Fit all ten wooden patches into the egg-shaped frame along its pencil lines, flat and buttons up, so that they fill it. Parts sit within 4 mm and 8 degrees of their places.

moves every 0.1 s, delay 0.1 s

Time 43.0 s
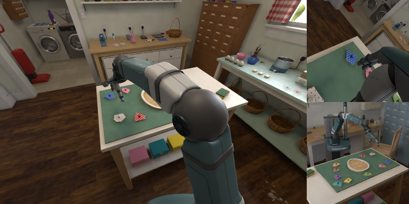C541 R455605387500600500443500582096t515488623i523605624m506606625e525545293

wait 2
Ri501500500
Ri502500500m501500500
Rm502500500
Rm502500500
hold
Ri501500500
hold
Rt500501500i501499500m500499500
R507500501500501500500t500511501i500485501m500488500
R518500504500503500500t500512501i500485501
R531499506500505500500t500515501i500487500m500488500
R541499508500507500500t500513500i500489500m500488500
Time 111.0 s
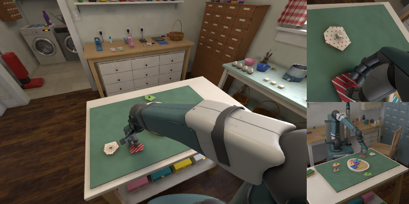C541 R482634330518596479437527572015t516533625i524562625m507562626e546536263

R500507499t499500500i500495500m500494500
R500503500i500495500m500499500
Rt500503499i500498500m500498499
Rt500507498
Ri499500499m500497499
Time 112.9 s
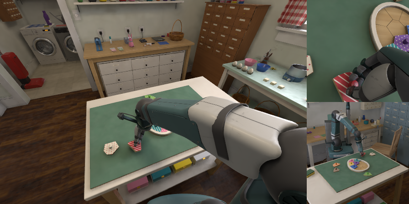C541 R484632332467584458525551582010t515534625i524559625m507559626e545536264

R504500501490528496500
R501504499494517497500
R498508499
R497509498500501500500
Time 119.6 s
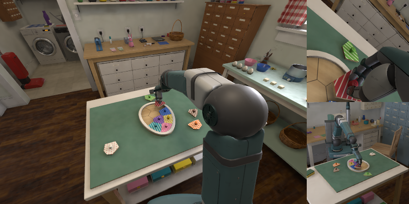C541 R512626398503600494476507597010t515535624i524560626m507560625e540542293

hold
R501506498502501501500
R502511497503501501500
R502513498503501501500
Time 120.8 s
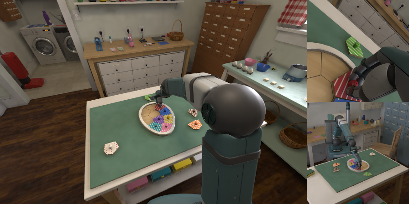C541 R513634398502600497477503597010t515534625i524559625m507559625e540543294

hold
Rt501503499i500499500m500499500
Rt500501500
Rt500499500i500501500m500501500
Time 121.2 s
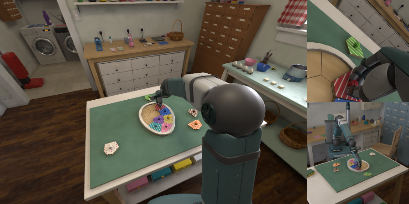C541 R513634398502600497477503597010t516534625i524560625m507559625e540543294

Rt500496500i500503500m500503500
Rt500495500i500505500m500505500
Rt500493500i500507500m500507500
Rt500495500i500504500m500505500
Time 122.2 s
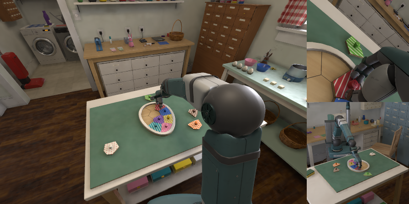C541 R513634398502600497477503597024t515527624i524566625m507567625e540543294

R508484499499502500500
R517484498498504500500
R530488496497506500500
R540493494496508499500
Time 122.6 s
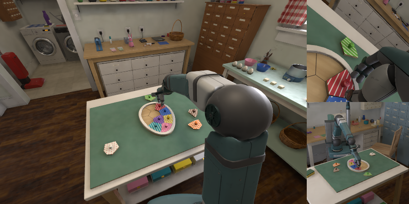C541 R516628398502600496479504598024t515527624i524566625m507567625e541542292

R545497493495509499500
R546499494494510499500
R547500494492510500500
R548500494491510500500
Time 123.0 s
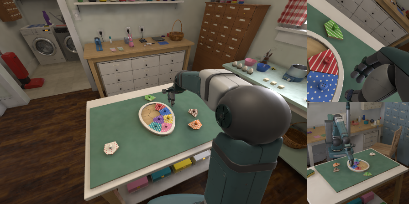C541 R533626395502599489492511599024t515527624i524566625m507567625e545541289

R548501494492511500500
R548501494493511500500
R546503493494510500500
R542505493496509500500
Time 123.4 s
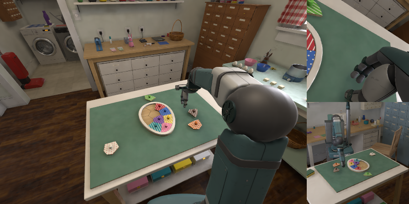C541 R552627392498597478507523597024t515527624i524566625m507567625e549541291

R532509495497507500500
R522512497498504500500
R512509499
hold
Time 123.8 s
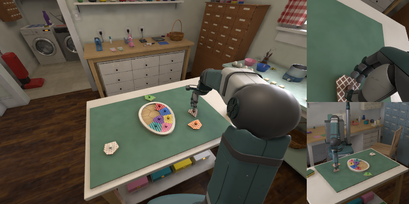C541 R565630390495596473517527595024t515527624i524566625m507567625e552542293

R502499499500500500500
hold
R500501500t500504500i500495500m500495500
R500506500
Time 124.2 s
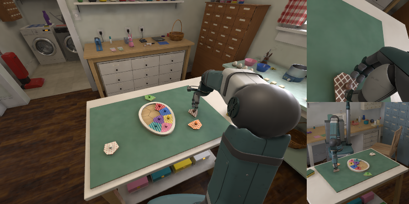C541 R566631389495596473517528595024t515527624i524566625m507567625e553542294

R500511500i500495500m500494500
R500513500t500503500i500495500m499494500
R500512499t500503500i500495500m500494500
R500507499i500495500m500494500
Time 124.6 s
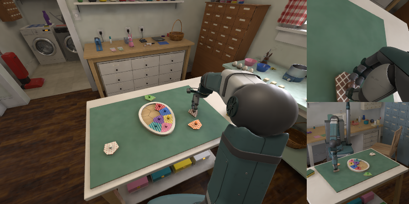C541 R566634389495596473517528595014t516531624i524561626m507560626e553543295

R500503500t500498500i500494500m500497500
Rt500502499i500499499m500499499
Rt500503499
hold
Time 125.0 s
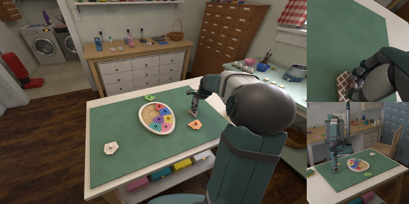C541 R566636389495596473517528595012t515530624i524556626m507556626e553543295

hold
hold
hold
R499497501500496498500
R498495501499489496500
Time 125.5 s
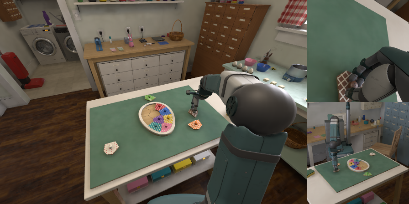C541 R566636389496596473517528595012t516531624i524558625m507557625e553543295

R496495500498479493500
R495496500497470490500
R493496500494463488500
R492497500492459488500
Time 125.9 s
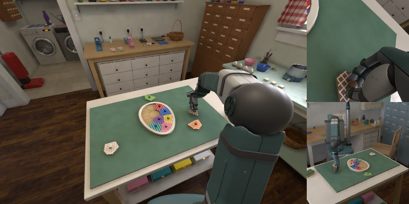C541 R565634389516594472487531594012t516531624i524558625m507557625e552543296

R493498500490457489500
R493499499488457490500
R494499499487457492500
R495500498486457494500
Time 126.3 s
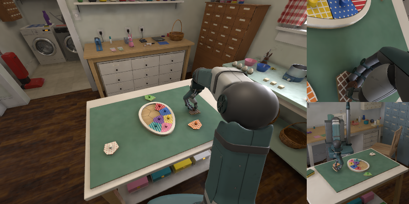C541 R564633389543587476447546571012t516531624i524558625m507557625e551545300

R496498498485457496500
R497497498484459498500
R498497498486464500500
R499499498488470501500
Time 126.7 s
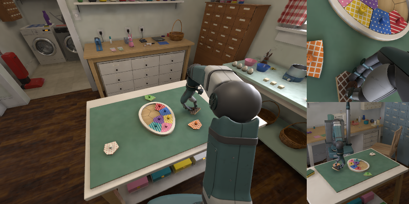C541 R563632389560580493421560511012t516531624i524558625m507557625e550549307

R500503498492481501500
R502507499496490501500
R503507500
R504506500
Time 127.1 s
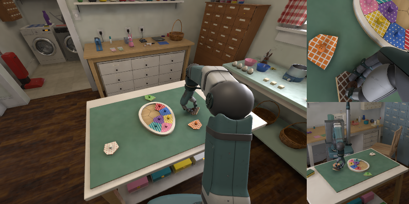C541 R563634389559580500420559485012t516531624i524558625m507557625e549552310

R504507500
R504507500
R502505500
hold
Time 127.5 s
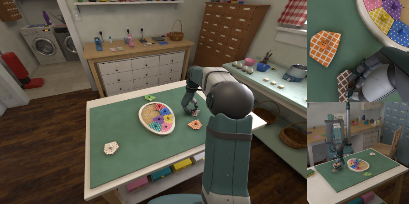C541 R565636389559581500420559485011t516531624i524558625m507556625e550552311

hold
R500501500t500501500
R500500500500501500500t500501500
R499497500503507499500t500498500i500502500m500503500
R498495501508515499500t500495500i500505500m500505500
R498496501514525499500t500493500i500508500m500510500
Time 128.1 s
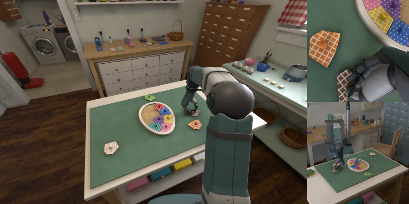C541 R565636389560580499420559489011t516531624i524558625m507557625e550552310

R499498502518533500500t500497500i500508500
R501499502520540503500
R502498503522543506500m500503500
R503498502522544509500
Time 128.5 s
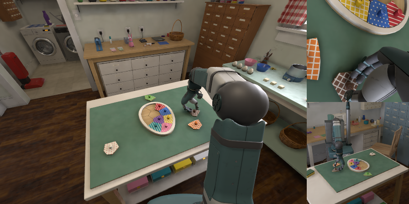C541 R564635389557582492426556538025t515526624i524566625m507566625e550546302

R504498501520544512500
R504499501518544515500
R505500501516544517500
R505502499513541518500
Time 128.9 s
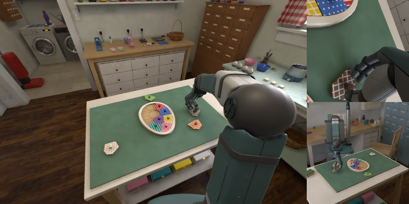C541 R565634390539591486456532584026t516527624i524567625m507567625e551542292

R505503499510537518500
R505503499507529515500
R503502499504520511500
R502501499502511506500
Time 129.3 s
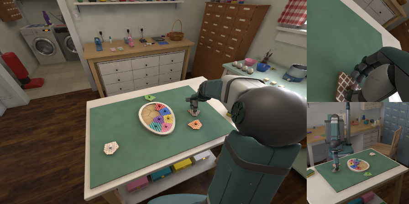C541 R566636390505599490509509599026t516527624i524567625m507567625e551540288

hold
hold
hold
R502500499499500500500t500505500i500497500m500496500
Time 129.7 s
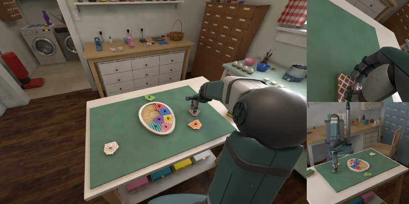C541 R566636389498600492518508598026t516527624i524567625m507567625e551540288

R503500497
hold
Rt499504500i500497500m500496500
Ri500497500m500496500
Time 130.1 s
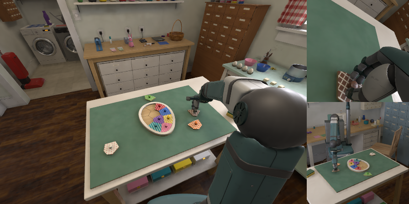C541 R567636389499600491518509598018t516531624i524564625m507564625e552540287

Rt500504500m500496500
Rt500504500i500497500m500496500
Rt500499500i500497500m500501500
Ri500497501
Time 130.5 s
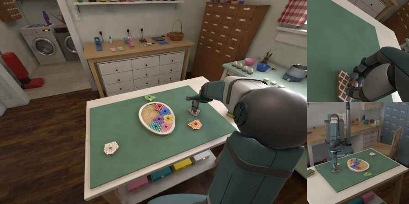C541 R567636389499600491518509598012t515534625i524561625m507560625e552540287

Ri500496501
Ri500496500
R500499500i500493499
R500492500i500493499
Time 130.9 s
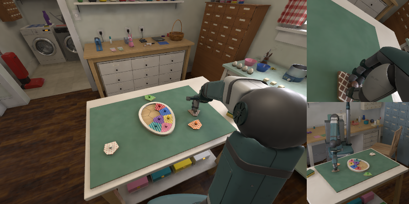C541 R567636389499600491518509598012t515532624i524557626m507562625e552540287

R497484501
R485479502500497500500t500504499i499500500m500499500
R470478504500493500500m500498500
R452484507501490500500t500505500i500499500m500496500
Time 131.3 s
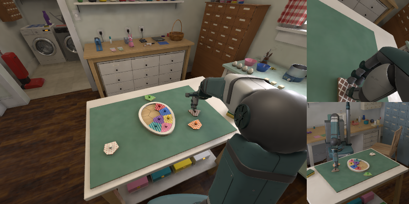C541 R563629389499600491515509598008t515534624i524552625m507561625e551539285

R439493509501487500500m500495500
R432498510500486500500t500503501i500498500m500495500
R430500510500486501500t500504500m500495500
R429500510501486501500t500505500m500495500
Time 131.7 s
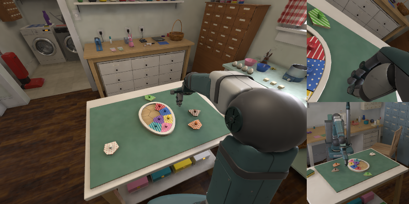C541 R542626392500600492499508600002t515537624i524551625m507556625e547539286

R429500509501486501500m500497500
R431501508501487501500t500503499i500498499m499499499
R437501508500489501500t500503499i500498500m499499500
R451500506500492501500m500499500
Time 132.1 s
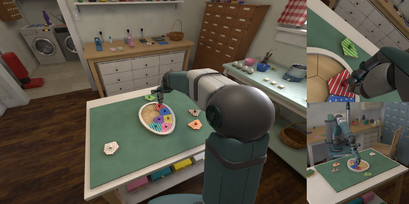C541 R512626397502600493478508597000t515541624i524550625m506552625e541542291

R464500504500494501500
R480500501
hold
Ri499499499
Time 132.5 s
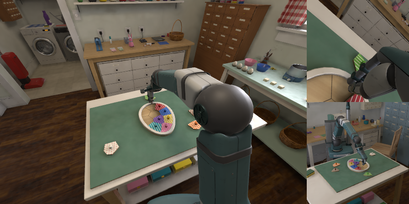C541 R500626398502600492471508595000t515541624i524550626m507552625e536544296

hold
R499499500
R500494500t501499500i500503500m500503500
R500487500t500491500i501507500m500509500
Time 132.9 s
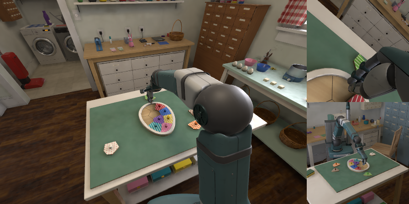C541 R499626398501600492471508595000t515541624i524551625m507552625e536544296

R500480500t500487500i500513500m500511500
R500474499500499500500t500488500m500511500
R502468495i500510500
R504466490500499499500
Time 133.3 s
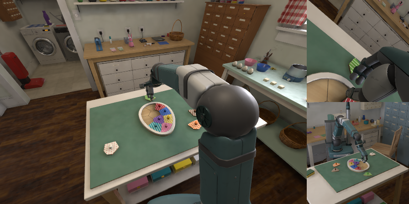C541 R499617398502600493471507595019t515530624i524562625m507564625e537543293

R505476485
R506490484t500499500
R504499489500500500500
hold
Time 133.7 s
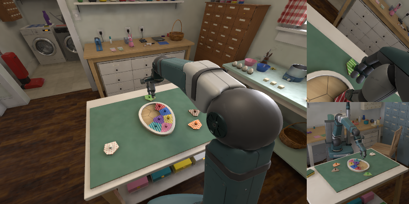C541 R501609392502600493470507595023t515528624i524566625m507566625e539540287

hold
hold
R510501499500502500500
R520503499500504500500
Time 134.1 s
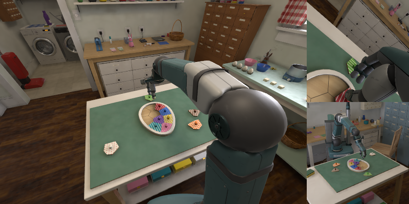C541 R502609392502600493470507595024t515528624i524566625m507566625e539540286

R532505499500506500500
R540507499500508500500
R547508498500509500500
R551509498500510500500
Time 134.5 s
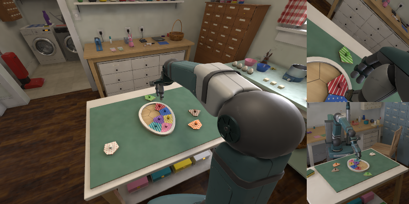C541 R515611391501600493480507598024t515528624i524566625m507566625e542539283

R554510498499511500500
R554511499499511500500
R555512498499511500500
R555513498500511500500
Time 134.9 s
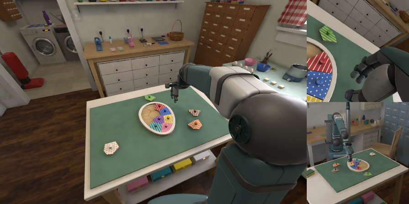C541 R536616390500600492495508600024t515528624i524566625m507566625e545538281

R554515498500511500500
R552517498500511500500
R548519498499510500500
R541520498500508499500
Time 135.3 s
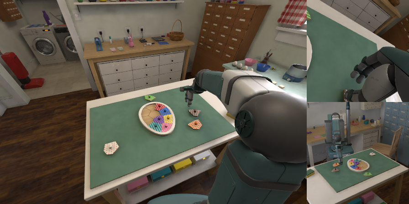C541 R557622390498600492512508599024t515528624i524566625m507566625e549538281

R529520499500505499500
R518518499500503500500
R509511499500502500500
hold
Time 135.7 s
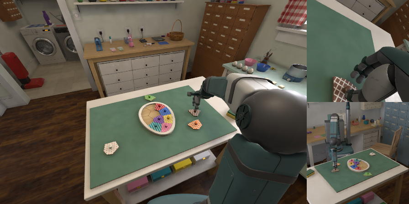C541 R567630389498600491519509598024t515528624i524566625m507566625e551539285

R501500500
hold
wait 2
R500506500t500504500i500496500m500495500
R500512499
